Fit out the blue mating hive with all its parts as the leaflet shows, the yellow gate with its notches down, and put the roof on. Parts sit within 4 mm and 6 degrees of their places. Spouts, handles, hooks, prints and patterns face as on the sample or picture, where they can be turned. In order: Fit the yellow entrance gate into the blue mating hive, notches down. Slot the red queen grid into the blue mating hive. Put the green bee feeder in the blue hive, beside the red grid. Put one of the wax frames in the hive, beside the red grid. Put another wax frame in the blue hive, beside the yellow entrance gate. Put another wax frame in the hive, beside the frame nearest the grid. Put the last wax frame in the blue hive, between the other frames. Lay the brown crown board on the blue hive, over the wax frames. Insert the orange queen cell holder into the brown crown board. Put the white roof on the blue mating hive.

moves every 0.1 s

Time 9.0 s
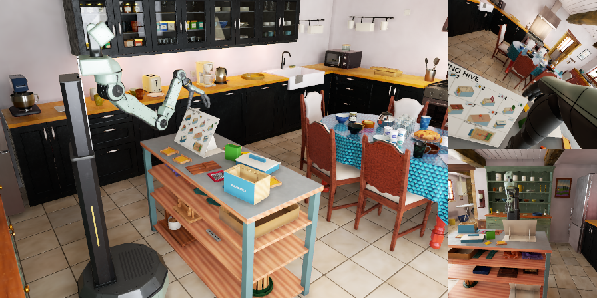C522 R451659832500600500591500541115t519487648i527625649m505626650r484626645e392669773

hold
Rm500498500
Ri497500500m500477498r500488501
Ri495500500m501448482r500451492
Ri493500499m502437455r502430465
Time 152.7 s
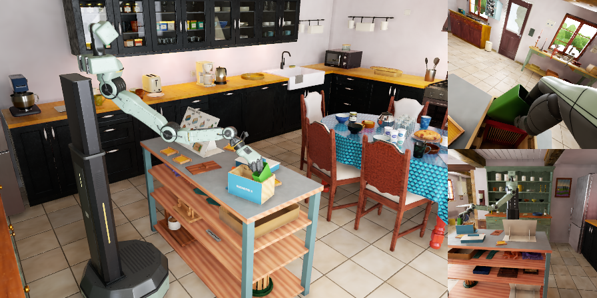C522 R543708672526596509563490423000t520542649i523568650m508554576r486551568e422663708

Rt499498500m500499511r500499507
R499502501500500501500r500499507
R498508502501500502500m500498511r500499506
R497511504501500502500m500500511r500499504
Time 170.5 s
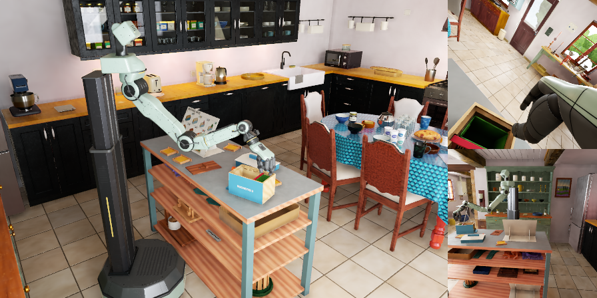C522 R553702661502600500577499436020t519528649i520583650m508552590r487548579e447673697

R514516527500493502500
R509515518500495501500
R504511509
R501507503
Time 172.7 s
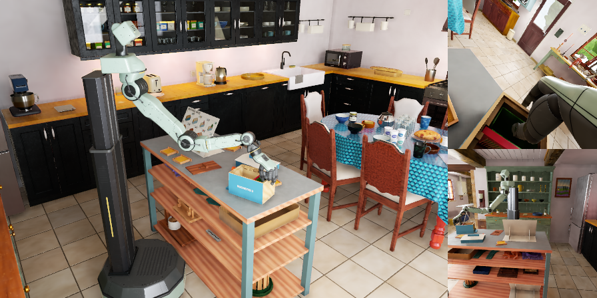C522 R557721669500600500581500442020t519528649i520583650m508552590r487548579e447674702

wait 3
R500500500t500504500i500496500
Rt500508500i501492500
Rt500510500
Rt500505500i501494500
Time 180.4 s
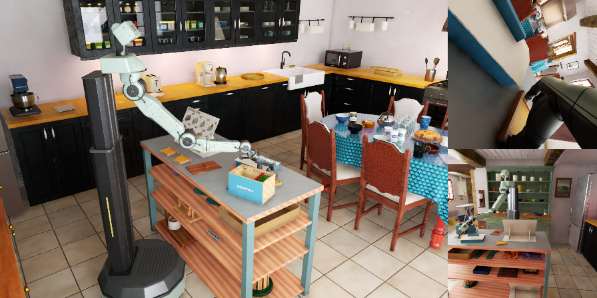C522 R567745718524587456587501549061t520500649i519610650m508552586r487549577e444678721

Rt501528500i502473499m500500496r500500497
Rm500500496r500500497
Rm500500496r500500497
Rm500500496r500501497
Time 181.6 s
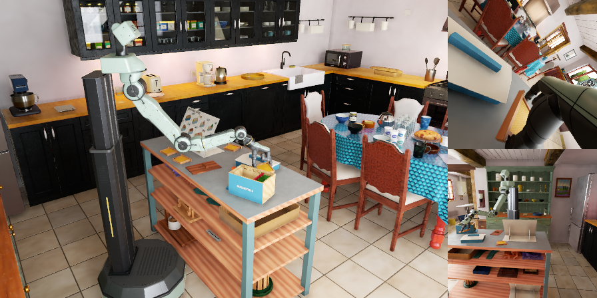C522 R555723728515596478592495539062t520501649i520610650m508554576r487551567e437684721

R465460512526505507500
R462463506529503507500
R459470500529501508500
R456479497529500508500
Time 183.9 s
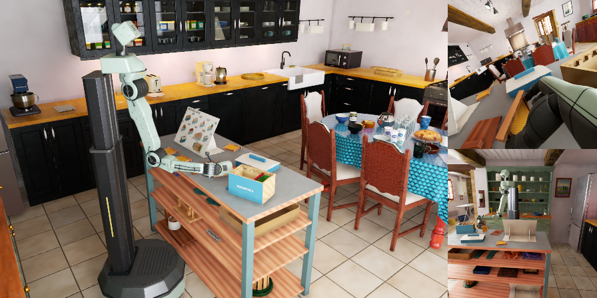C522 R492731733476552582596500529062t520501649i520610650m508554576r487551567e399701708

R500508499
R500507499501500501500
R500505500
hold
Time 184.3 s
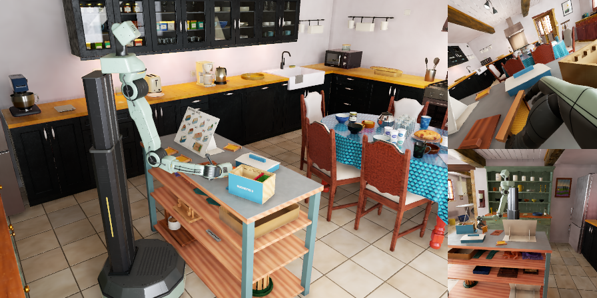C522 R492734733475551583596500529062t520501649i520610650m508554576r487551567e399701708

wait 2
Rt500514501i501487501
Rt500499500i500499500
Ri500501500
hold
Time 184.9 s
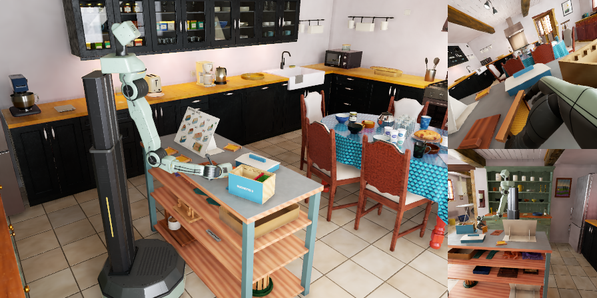C522 R492734733475551583596500529066t520498649i520612650m508554576r487551567e399701708

Rt500500501
Rt500499500i500501500
Rt500496500i500505500m500500501r500500501
Rt500493499i500508500m500499506r500498506
Rt500495500m500500507
Rt500499500i500502500m500500507r500499506
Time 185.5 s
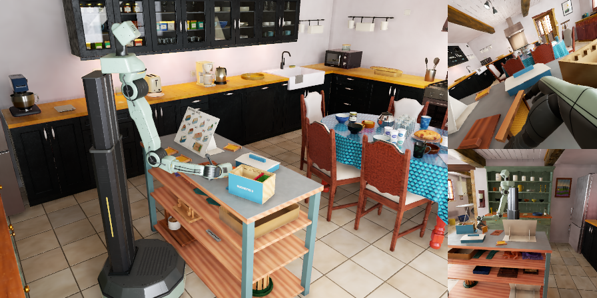C522 R492734733475551583596500529076t520491649i520620650m508553581r487549572e399701708

R501499497m499500507r500499507
R503497491m499499506r500499506
R504495486m500499504
R505494483
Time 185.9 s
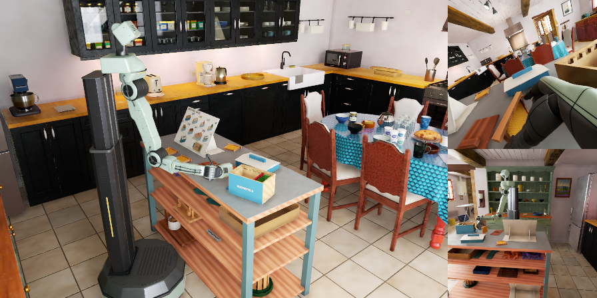C522 R493733729475551583596500529074t520493649i520620650m508553589r487548579e401701706

R504496487r500500501
R501498495
R500499499
hold
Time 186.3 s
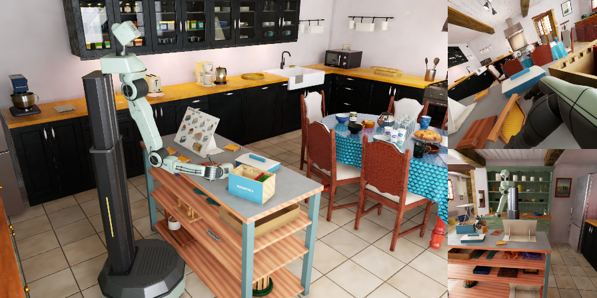C522 R494731726475551583596500529074t520493649i520620650m508553589r487548580e403700704

R500500500
R499498498499501500500t500503500i500498500
R498493493497503500500t500506500i500495500
R495489493494505501500t500509500i500492500
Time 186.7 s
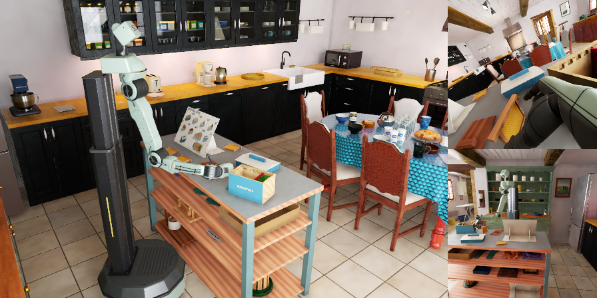C522 R494730724477553582596501527069t520496649i520617650m508553589r487548580e402700705

R489485498492508502500t500510500i500491500
R485484503490510502500t500511500i500490500
R484483505489512502500t500510500i500490500
R484483507489513502500t500510500i500490500
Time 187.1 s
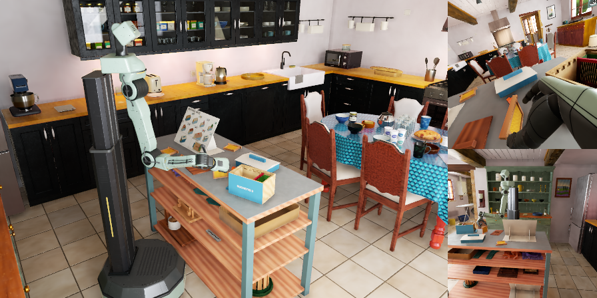C522 R489724724488564576599507511050t520509649i520604650m508553589r487548580e390703711

R484483508489513502500t500509500i500490500
R485483509489515503500t500509500i500489500
R486483510488518503500t500509500i500489500
R488484511488520502500t500509500i500495500
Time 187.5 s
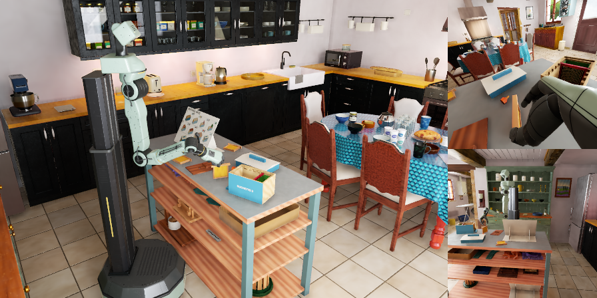C522 R483717727502577564598510484032t520520649i520590650m508553589r487548580e375705718

R495488509491522502500t500503500i500495500
R501492507494524503500t500503500
R505495505495524503500t500502499i500494499
R508498505495524503500t499500500i500498500
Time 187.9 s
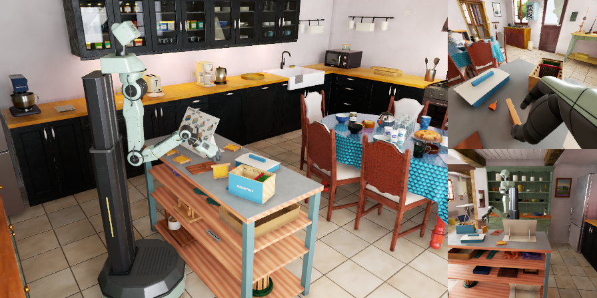C522 R483713730520584550586510450024t520526649i520585650m508553589r487548580e368704719

R508499506494524504500t500501500i500498500
R507499506494524504500i500501500
R507500506493525505500
R508499507492525507500t500501500
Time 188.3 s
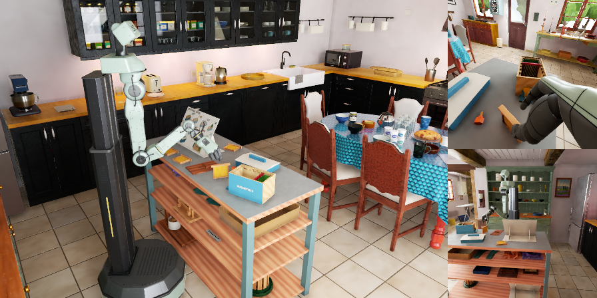C522 R486713732530590532560508421023t520526649i520585650m508553589r487548580e375705718

R508498508491524507500
R508500507491522507500
R507503506492518507500
R505507504494513506500
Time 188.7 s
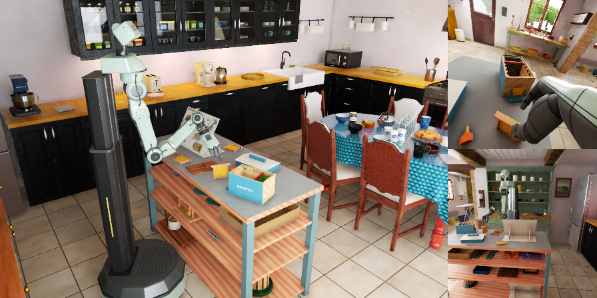C522 R489713734529595510530501405023t520527649i520585650m508553589r487548580e392703726

R504509503496509504500
R502509501498505502500
R500506500499501501500
R500503499
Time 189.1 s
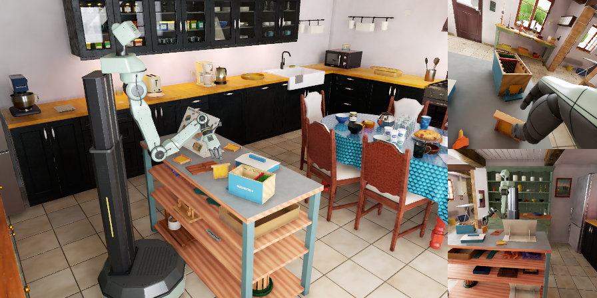C522 R490716735526596504522498402023t520527649i520585650m508553589r487548580e396702728

hold
hold
R500500500
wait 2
R500499500
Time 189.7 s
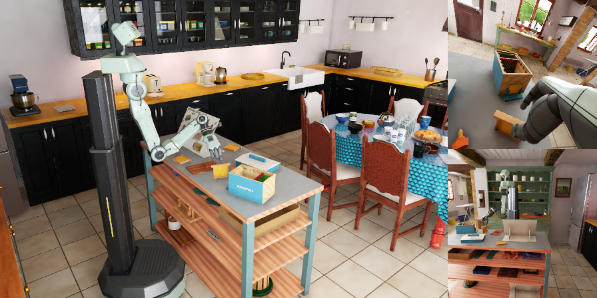C522 R490717735526597504522498403023t520527649i520585650m508553589r487548580e396702728

R500494500e501494500
R500486500e500486500
R500480500e501480500
R500475500e502479501
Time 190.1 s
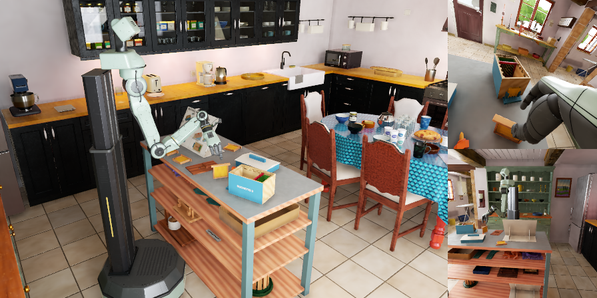C522 R490710735526597504522498403023t520527649i520585650m508553589r487548580e396697728

R500476500e502479501
R500479500e501480500
R500481500e500480500
R500480500e500480500
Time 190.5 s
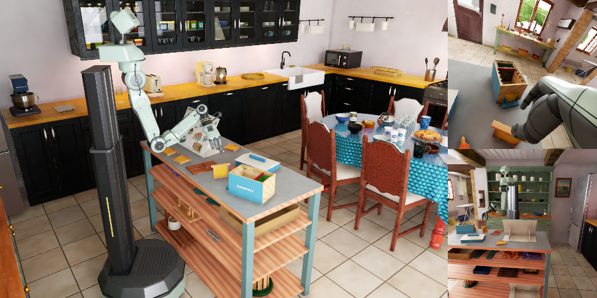C522 R490700735526597504522498403023t520527649i520585650m508553589r487548580e396688728

R500480500e500480500
R500484500e499480499
R500492500e498485499
hold
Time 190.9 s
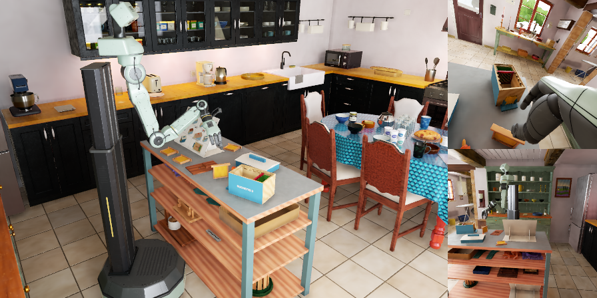C522 R490694735526597504522498402023t520527649i520585650m508553589r487548580e396680728

hold
hold
hold
R500498500
R500495500
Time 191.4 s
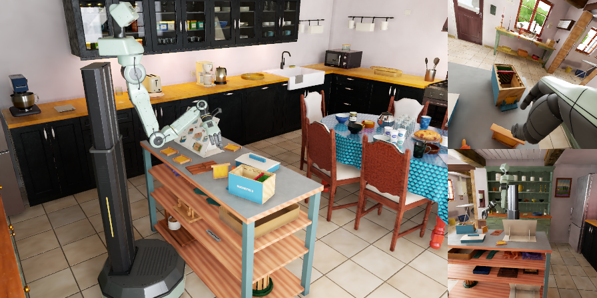C522 R490694735526597504522498402023t520527649i520585650m508553589r487548580e396680728

R500493500
R500502500
R500514500
R500527500
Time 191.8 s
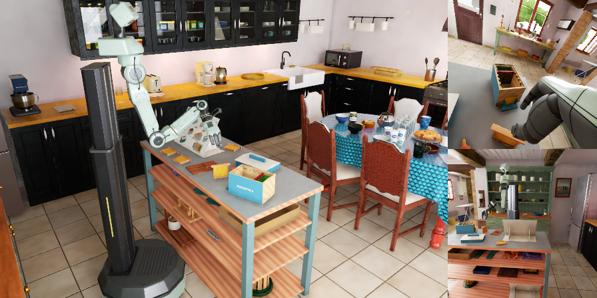C522 R490696735526597504522498403023t520527649i520585650m508553589r487548580e395680728

R499535500
R499535500
R500531500
R500525500
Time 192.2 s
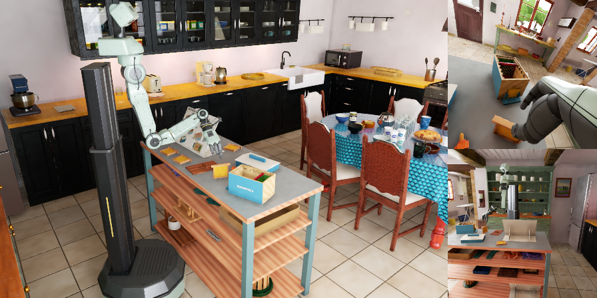C522 R490711735526597504522498403023t520527649i520585650m508553589r487548580e390681725

R500518500
R499511500
R499506500
hold
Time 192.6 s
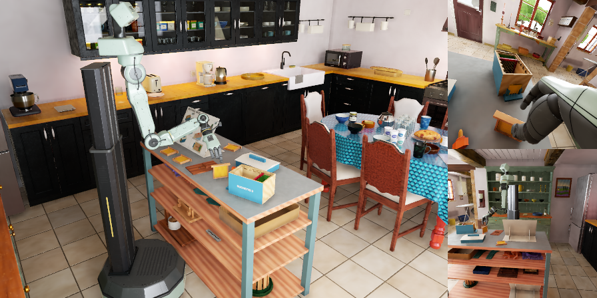C522 R490716735526596504522498402023t520527649i520585650m508553589r487548580e389681725

hold
hold
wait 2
R500506500t500504500i500497500
R500512500500501501500t500506500i500495500
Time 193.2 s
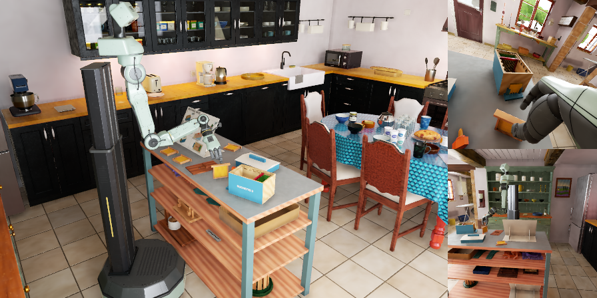C522 R490719735526597504522498402020t520529649i520583650m508553589r487548580e389681725

R500515500
R501515500i500498500
R500513500t500509498i501491498m500500498r500500498
R499510500t500501500i500499500m500500501r500501500
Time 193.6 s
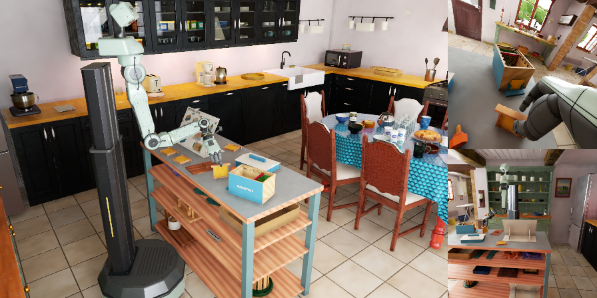C522 R490725735525597504521498402009t520537648i521576649m508553588r487548579e389681725

R500505500t500506499i501494499m500500499r500500499
Rt500497501i500503501m500500501r500500501
hold
Ri499503501
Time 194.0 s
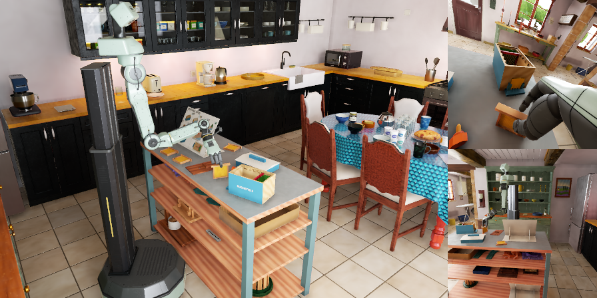C522 R490725735525597504521498402012t520535649i521578650m508552589r487549580e388681725

Rt500502500i500499500
Rt499506500i500495500
Rt500506500
Rt500505500i501495500
Ri501495500
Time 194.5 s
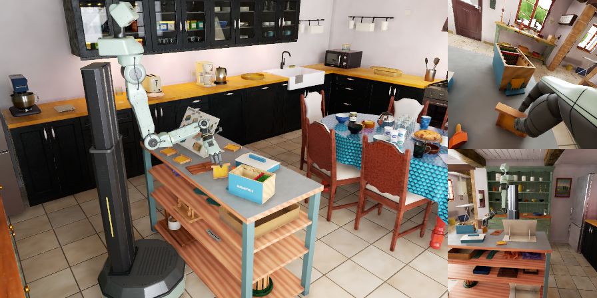C522 R490725735525597504521498402004t519540649i521574650m508552589r487549580e388681725

Rt500504499i500496499
Rt501509497i501492497m500500497r500500497
Rt502514496i502488496m500500496r500500496
Rt501513496
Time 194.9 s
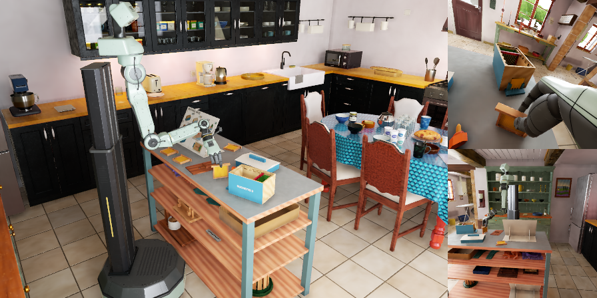C522 R490725735525597504521498402002t520541649i521573650m508553587r487549577e388681725

Rt501513496i502488496m500500496r500500497
Rm500500496r500500497
Rm500500496r500500497
Rm500500496r500501497
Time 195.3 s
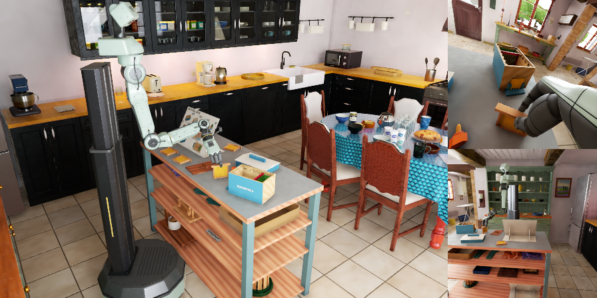C522 R490725735525597504521498402002t519542649i522573650m508553582r487549573e388681725

R500499500m500500496r500501497
R500493499
R501484498500499500500m500501497r500501497
R505472494500496500500
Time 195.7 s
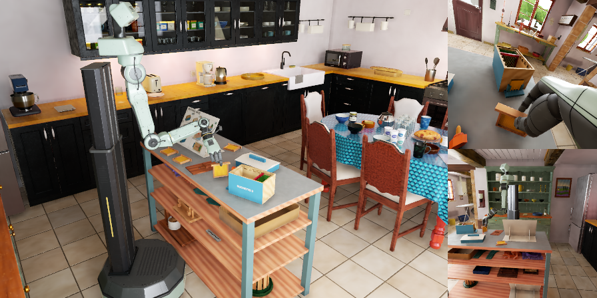C522 R491722735525597504522498402002t519542649i522573650m508553578r487550570e389681725

R509462487501492500500
R515456479501488500500t502512496r500501499
R521454473501486499500
R526456468501485498500
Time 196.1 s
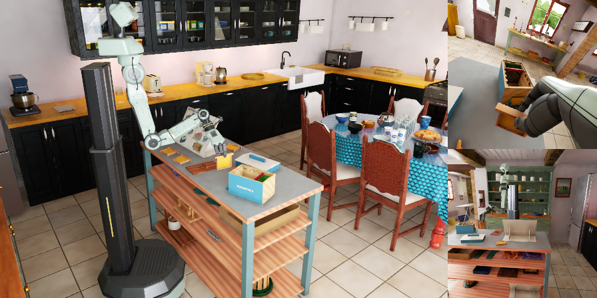C522 R497703726524597510538500407003t520541648i522573650m508554576r487551568e391681723

R529460465501484498500
R533466462501485498500
R537472461500486499500
R539479460498487500500
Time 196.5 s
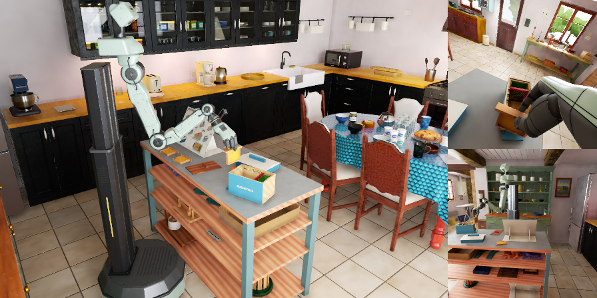C522 R512688710522596517559501419003t520541648i522573650m508554576r487551568e404678719

R541485459497488500500
R541492459498490500500
R539497459498491500500
R533503463498492500500
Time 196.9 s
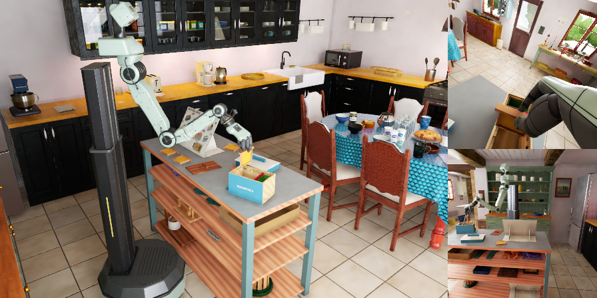C522 R530683692518597518572499430003t520541648i522573650m508554576r487551568e420672711

R526507469499494500500
R518512478500496499500
R511514487500498499500
R505513495
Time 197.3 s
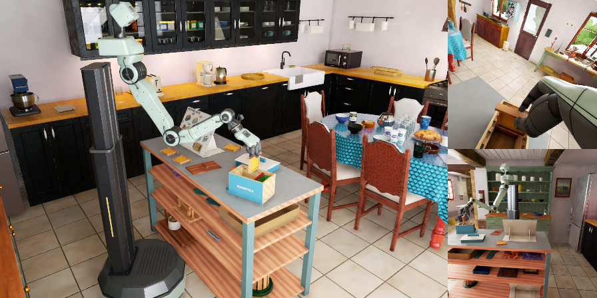C522 R539687681517597519577499436003t520541648i522573650m508554576r487551568e426668705

R501509499
hold
hold
hold
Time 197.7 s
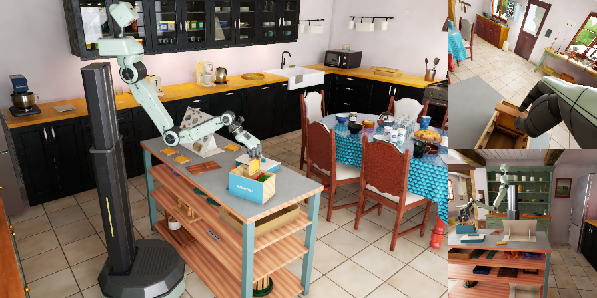C522 R539690680517597518576498436003t520541648i522573650m508554576r487551568e425668705

R500501501500499500500
hold
hold
hold
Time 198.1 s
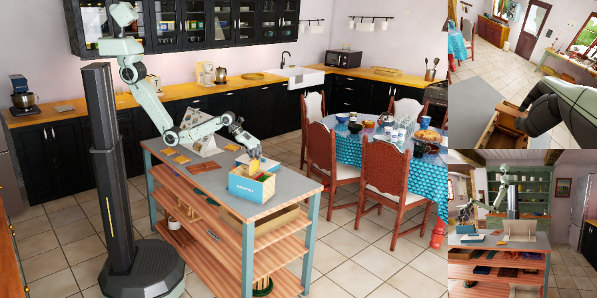C522 R539690681517597518577498436003t520541648i522573650m508554576r487551568e425668705

R500506500500500499500
R500513501500500498500
R499519501499500497500
R499523501498500497500
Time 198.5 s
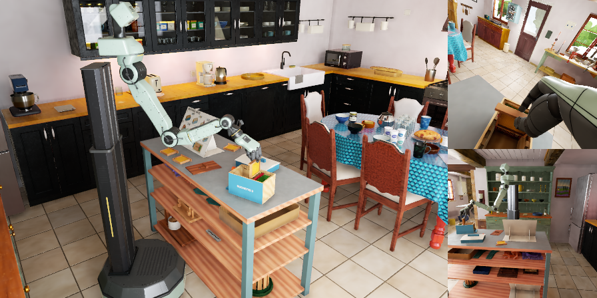C522 R539695681520596518577496436003t520541648i522573650m508554576r487551568e422670706

R499528501497500496500
R499530501497500495500
R499528500497500495500
R500522499497500496500
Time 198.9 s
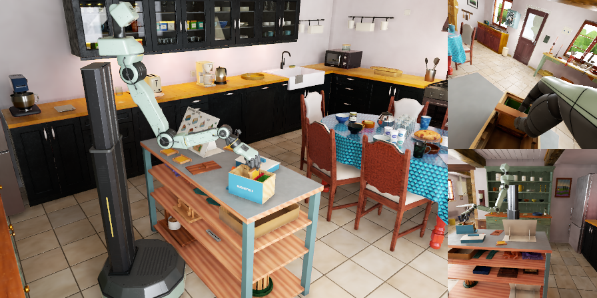C522 R539708681526596514577489437003t520541648i522573650m508554576r487551568e416673708

R500515500498500497500
R500508500
R500503500499501499500
hold
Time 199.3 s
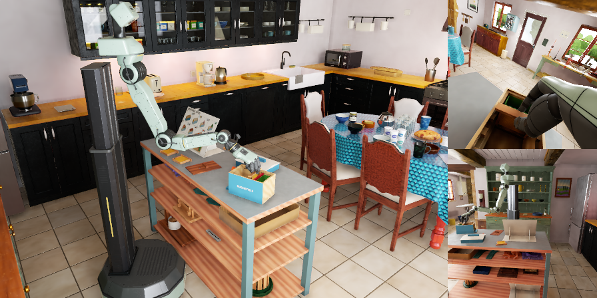C522 R539712681528595512576485437003t520541648i522573650m508554576r487551568e414674709

hold
hold
R500500500
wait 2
R500503498500500501500
R500506497500500502500
